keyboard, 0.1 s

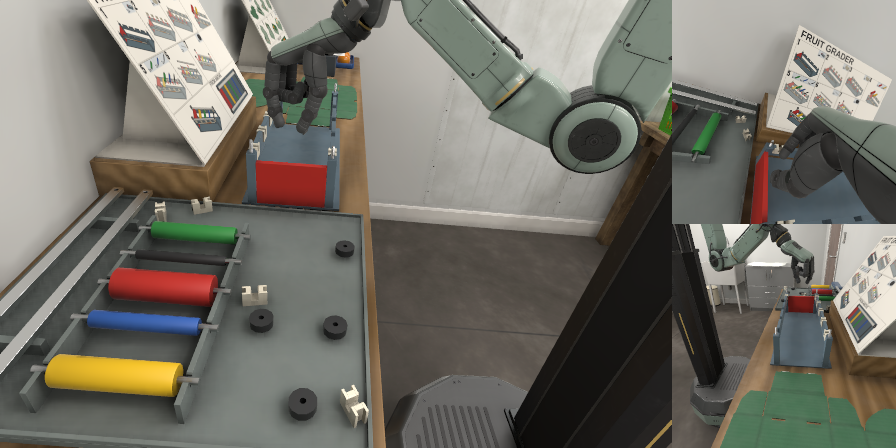R -55 241 661, -8 99 -15, -91 -2 41, 10, tips 20 35 149, 21 77 150, 8 52 89, -13 48 80. Base. Camera 1268, 4 55 83, 100 -8 0

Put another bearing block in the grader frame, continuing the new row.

> a16 f1 s6 i2 e4
